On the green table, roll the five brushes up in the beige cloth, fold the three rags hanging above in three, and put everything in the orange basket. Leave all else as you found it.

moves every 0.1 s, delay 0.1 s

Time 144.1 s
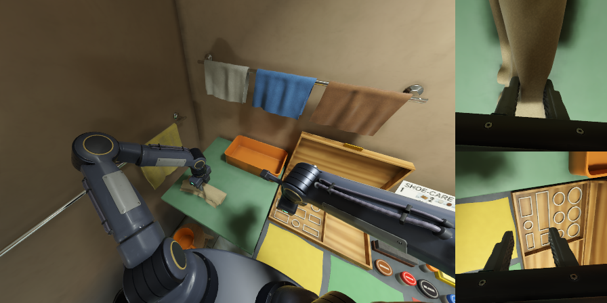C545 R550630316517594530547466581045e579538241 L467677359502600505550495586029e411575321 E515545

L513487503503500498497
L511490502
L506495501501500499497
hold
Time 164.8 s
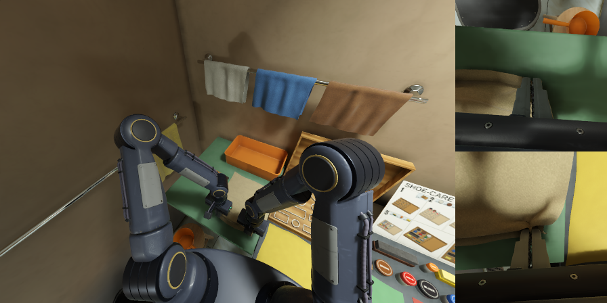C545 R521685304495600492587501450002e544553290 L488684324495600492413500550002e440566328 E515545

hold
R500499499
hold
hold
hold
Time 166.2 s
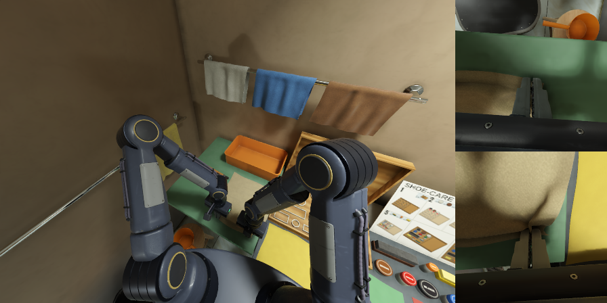C545 R521686303494599491587500450002e544554292 L487686323495599491413500550002e440567329 E515545

R503502497 L497501501
R505502496500500500526 L495500501500500500528
R506502496 L495500502
R506502496500500500528 L495500502500500501530
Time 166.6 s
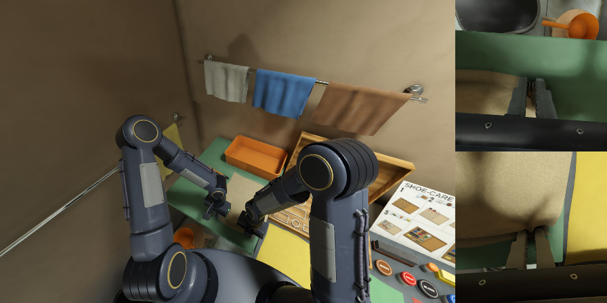C545 R522686303495599491587500450012e544554292 L486686324495599491413500550010e439567329 E515545

R506502496 L496500502
R506501496 L496499502500500500534
R506494497501500500500 L497491502
R506485498502500499504 L498482503501500499518
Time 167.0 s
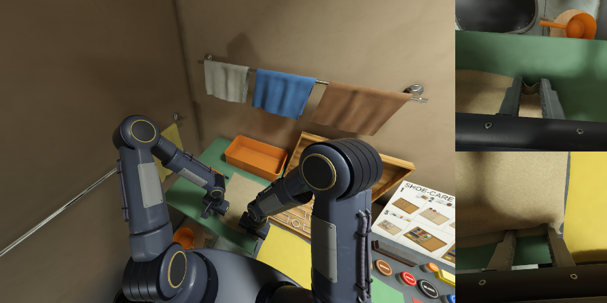C545 R524686302495599491587500450040e545553291 L484686325495599491413500550030e438567329 E515545

R506477500502500499500 L499476504502500499500
R506474501502499499500 L500475505503501499500
R508476502502494499500 L500480509502508499500
R510481502502487500497e521491485 L499486512501515499503e488499494
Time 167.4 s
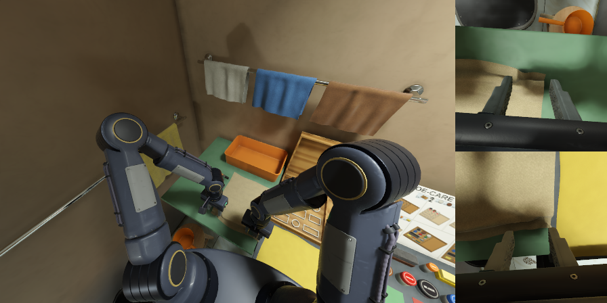C545 R526678302496600494587500451044e549547283 L483677327496600494414500551048e434561322 E515545

R513484502502484500500e523494488 L498490517501518499500
R515485502501483499500 L497491521501519498500
R516486501501483499500 L497492525501519498500
R517487501502484500500 L497493527501519499500
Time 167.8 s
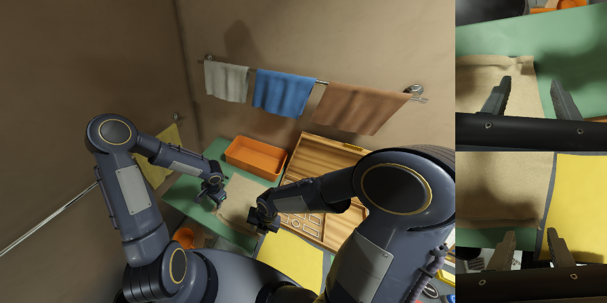C545 R531670303498600496595501470041e558544277 L482672334497600496429501570051e429561320 E515545

R519488500502484500500 L497493529501519499500
R519488499502484499496 L497494529501519499504
R517489499502483499500 L497495529502519499500
R516489498501484500500 L497496529502519499505
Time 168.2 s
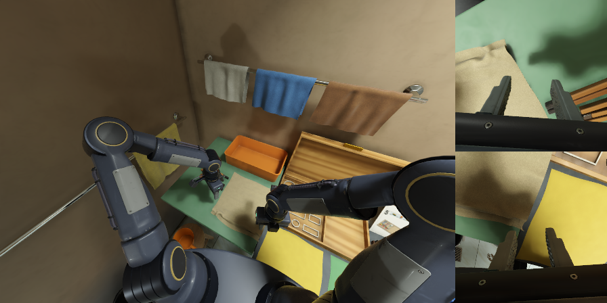C545 R538665304499600498600501494037e566542270 L481670347498600498451501587051e425564321 E515545

R516489497501484500500 L497497528501519499500e493514509
R515489496502483499500 L498498527501519499500e493515509
R513489495502482499500 L498500524501518499500
R512489494500483500497 L498500522501517499500
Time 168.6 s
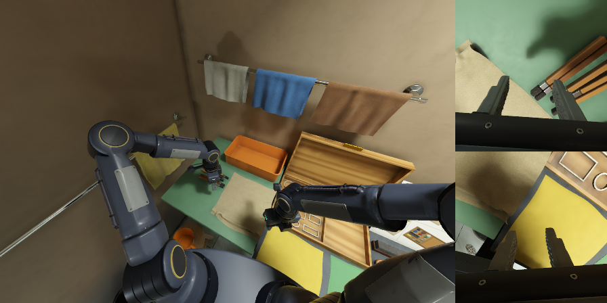C545 R545661303500600500598500519037e573540263 L480669359499600499476500597056e423569324 E515545

R511489494500483500500 L499501522500516500500
R511489494500482500496 L499503521500516500500
R511489493500482500500 L499504521501516500500
R511489493500482500500 L499505521501517500500
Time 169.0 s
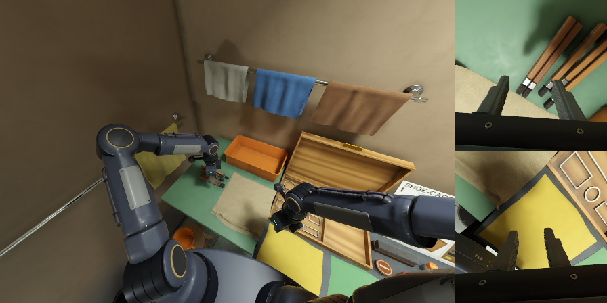C545 R550656301500600501590500543033e577540255 L479669369500600499501501600056e422575328 E515545

R511490494500482499500 L499506521501517500500
R511491495500482500500 L499507520500516500500
R510490494500482500500 L499508520500516500500
R510490494500482500497 L500509519501516500500
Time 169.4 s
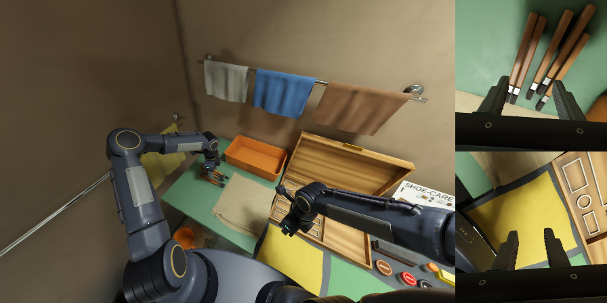C545 R555652299500600500575500566033e580539247 L478672378500600500525500597056e423581333 E515545

R510491494500482499500 L500510519501517500500e503520511
R510492494500483500500 L500510517500516500500
R506495496500489500500 L499507510500509500500
L500502503
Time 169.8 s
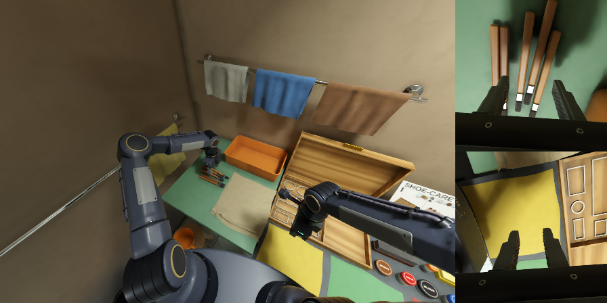C545 R559648297499600500556500583030e581539240 L478677386500600499547500588056e425589337 E515545

hold
hold
hold
hold
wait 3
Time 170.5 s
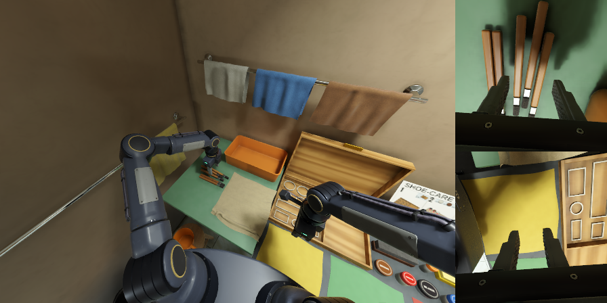C545 R559648297500600500553500585030e581539240 L478677387500600500549500587056e425590337 E515545

R499500499
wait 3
L500506499
L499513500
L499516500
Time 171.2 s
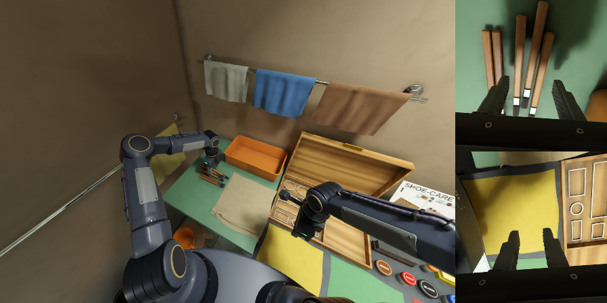C545 R559648297500600500553500585030e581539240 L478678387500600500549500587056e425590338 E515545

L500513499
L500510498
L500507499
L500505500
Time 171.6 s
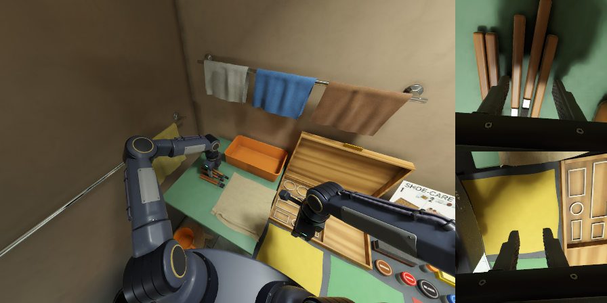C545 R559648297500600500553500585030e581539240 L478684387500600500549500587056e425593339 E515545

L500504500
L500502499
hold
hold
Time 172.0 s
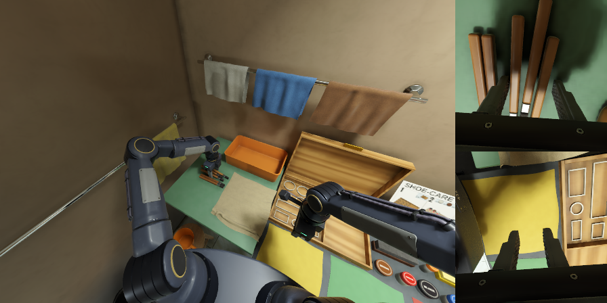C545 R559648297500600500553500585030e581539240 L478686387500600500549500587056e426595339 E515545

L500499499500501500496
hold
L500499499
hold
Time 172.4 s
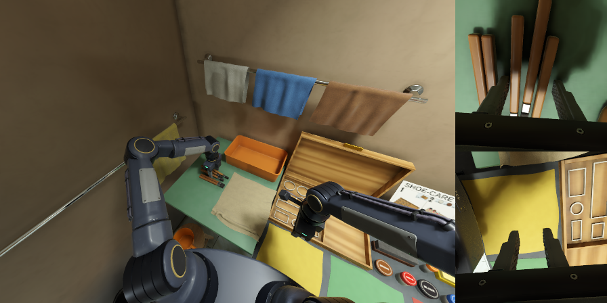C545 R559648297500600500553500585030e581539240 L478686387500600500550500586053e426595339 E515545

L500499499500500500496
hold
L500499499501500500496
hold
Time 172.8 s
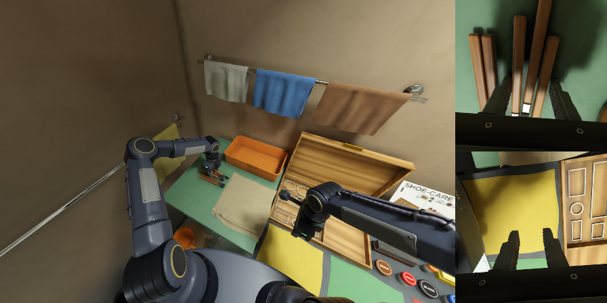C545 R559648297500600500553500585030e581539240 L478686387500600500550500586044e426595339 E515545

L500499499500499500496
hold
L500499499500500500496
hold
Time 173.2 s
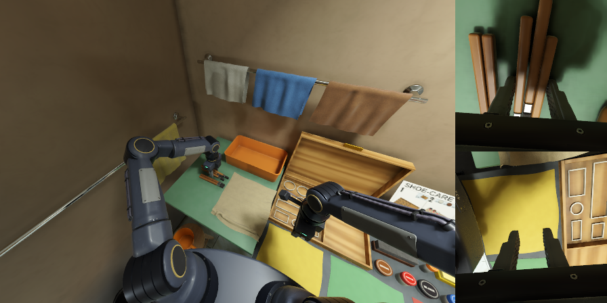C545 R559648297500600500553500585030e581539240 L478686387500600500550500587037e426594339 E515545

L500499499500500500496
hold
L500500499500500500496
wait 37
L501491498
L503482497
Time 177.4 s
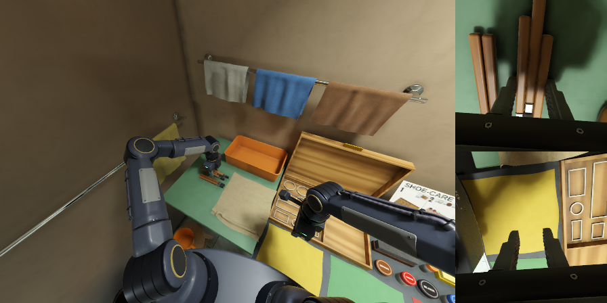C545 R559648297500600500553500585030e581539240 L478686387500600500550500587036e426594339 E515545

L505479496e500491497
L507482495e501493498
L510486492e504493499
L515488488e505493499
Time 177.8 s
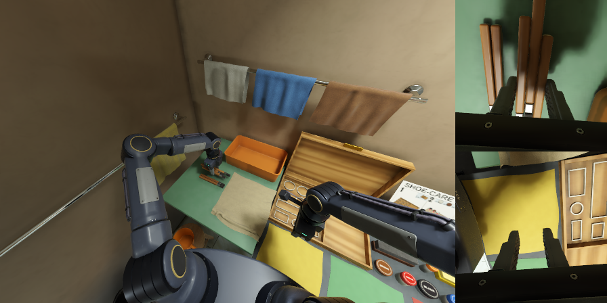C545 R559648297500600500553500585030e581539240 L480679386500600500550500587036e426591338 E515545

L520491483
L525492480
L528493477
L530493475
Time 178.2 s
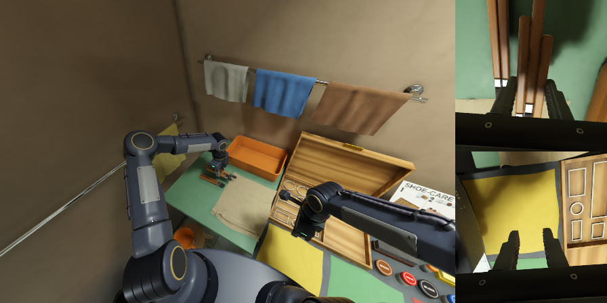C545 R559648297500600500553500585030e581539240 L490675379500600500550500587036e429587338 E515545

L530495475
L529497476e517498504
L529500476e517501505
L529501475e519501505
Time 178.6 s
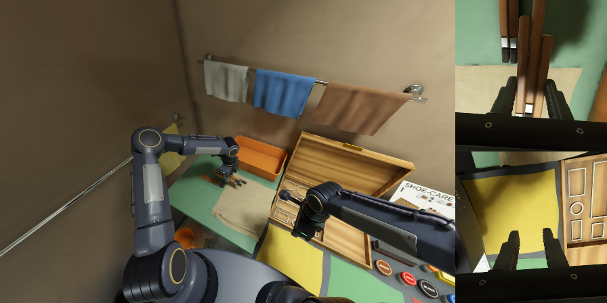C545 R559648297500600500553500585030e581539240 L502674369500600500550500587036e435584339 E515545

L530503474e522501505
L529504474e523502505
L529506475
L526507478
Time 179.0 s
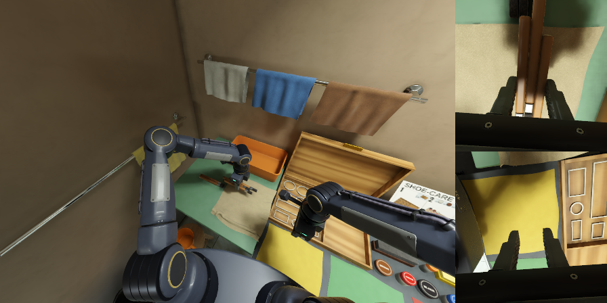C545 R559648297500600500553500585030e581539240 L515676358500600500550500587036e444585341 E515545

L520508482
L514508487
L508507492
L505508495
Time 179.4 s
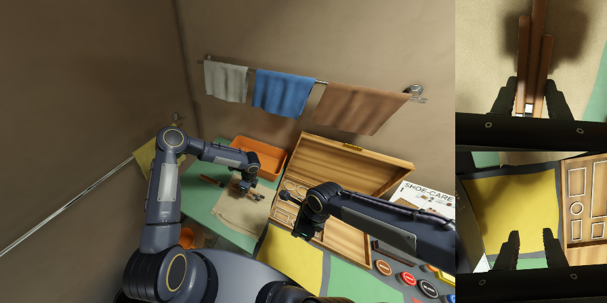C545 R559648297500600500553500585030e581539240 L523679352500600500550500587036e452586342 E515545

L503509497
L502510498
L501510498
L500510498
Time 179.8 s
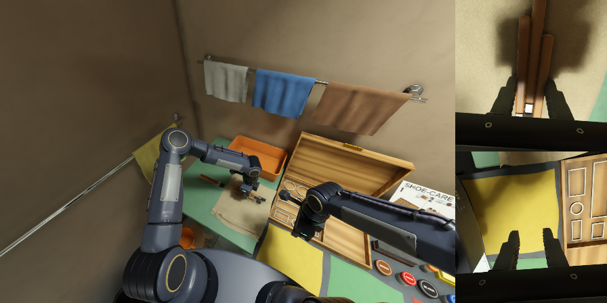C545 R559648297500600500553500585030e581539240 L524684351500600500550500587036e455588343 E515545

L500506499
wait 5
L499499499
hold
L499499499
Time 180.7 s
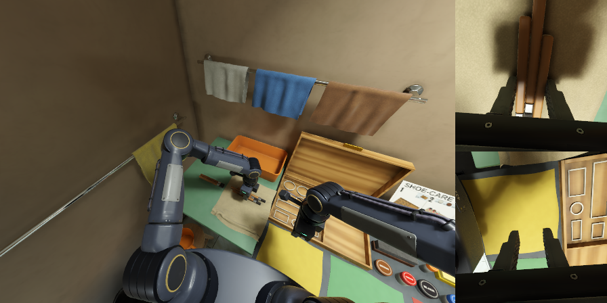C545 R559648297500600500553500585030e581539240 L524686350500600500550500587036e456589344 E515545

hold
hold
hold
hold
L499499499500500500512
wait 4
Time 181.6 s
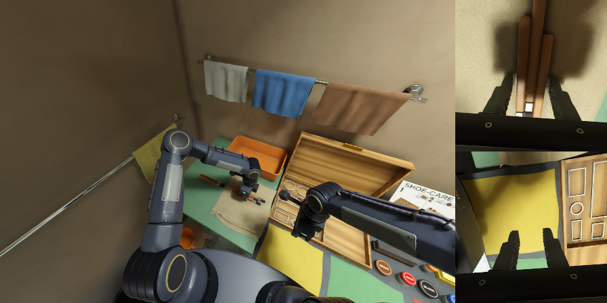C545 R559648297500600500553500585030e581539240 L524686350500600500550500587048e455589343 E515545

L499495500
L498488500e496498499
L497482500
L496480501
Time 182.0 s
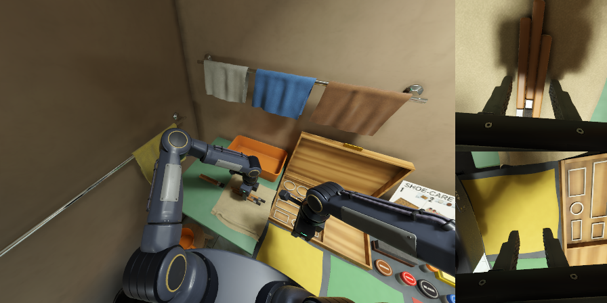C545 R559648297499600500553500585030e581539240 L524683350500600500550500587048e455588343 E515545

L489482504
L480486508
L468490513
L459492518
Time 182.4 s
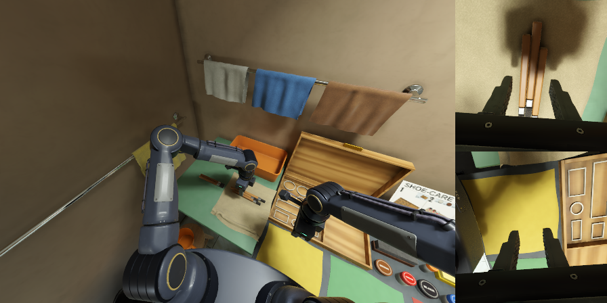C545 R559648297499600500553500585030e581539240 L517676353500600500550500587048e449584341 E515545

L454493521e463496491
L455495520e465499491
L460498518
L465500516
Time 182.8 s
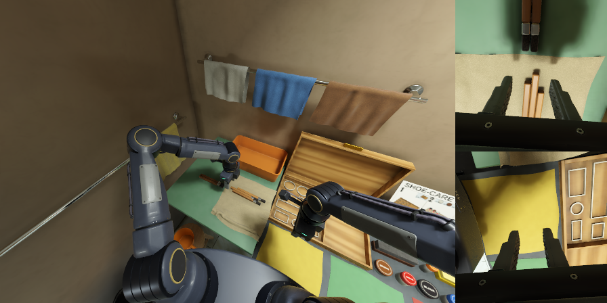C545 R559648297499600500553500585030e581539240 L499674362500600500550500587048e434582337 E515545

L467503515
L468505514
L471506513
L474506512
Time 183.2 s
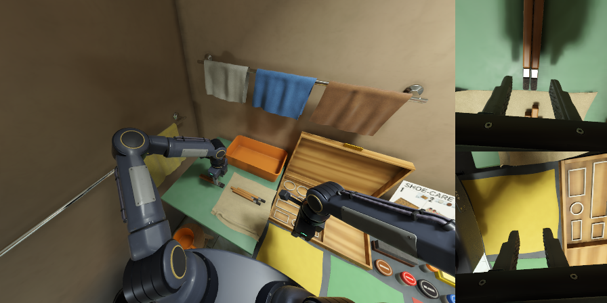C545 R559648297500600500553500585030e581539240 L485675368500600500550500587048e425582334 E515545

L480507510e489507498
L485507507e491508500
L490509504
L494511502
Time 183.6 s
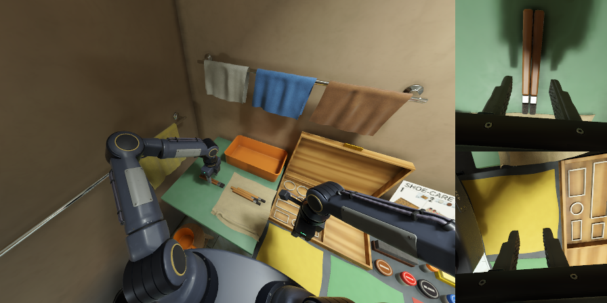C545 R559648297500600500553500585030e581539240 L477679373500600500550500587048e420584333 E515545

L497513500
L498513500
L498512500
L498509500
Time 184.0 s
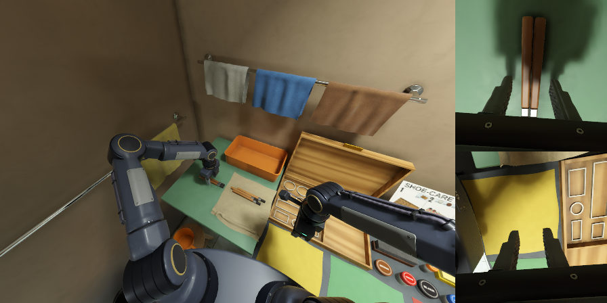C545 R559648297500600500553500585030e581539240 L476684373500600500550500587048e420587334 E515545

L499505499
hold
hold
L500499499500500500496
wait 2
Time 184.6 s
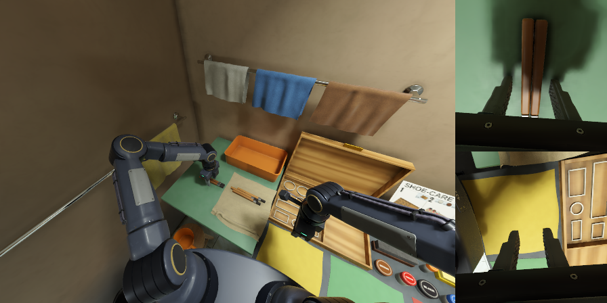C545 R559648297500600500553500585030e581539240 L475687373500600500550500587048e420588334 E515545

hold
L500499499500500500496
hold
L500499499501500500496
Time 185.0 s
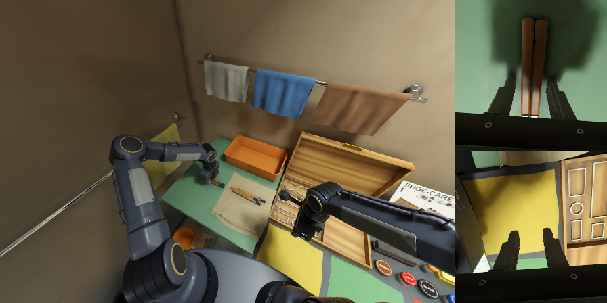C545 R559648297500600500553500585030e581539240 L475686373500600500550500587040e420588334 E515545

hold
L500499499500500500496
hold
L501499499500500500496
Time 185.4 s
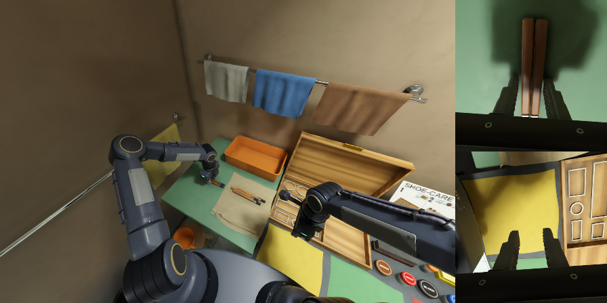C545 R559648297500600500553500585030e581539240 L475686373500600500550500587032e420588334 E515545

hold
L500500499500500500496
hold
L499500499500500500496
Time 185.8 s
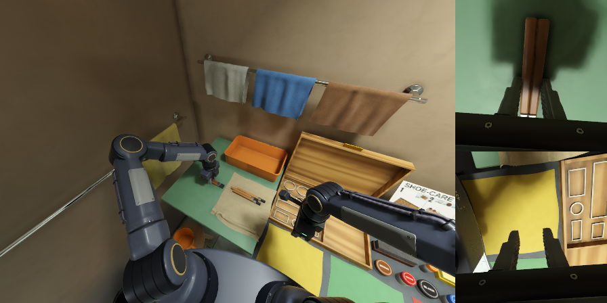C545 R559648297500600500553500585030e581539240 L476686373500600500550500587024e420588334 E515545

hold
L500499499500500500496
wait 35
L500498499
L501490499
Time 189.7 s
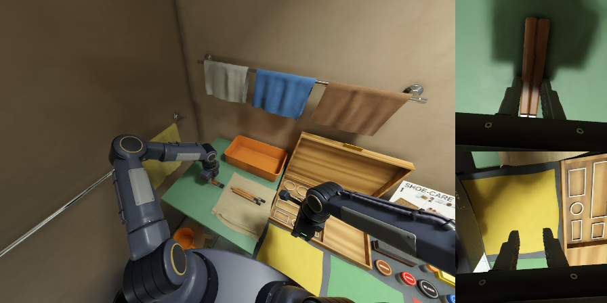C545 R559648297500600500553500585030e581539240 L476686373500600500550500587023e420588334 E515545

L502481498
L504478497
L507481496
L513484493e505494499
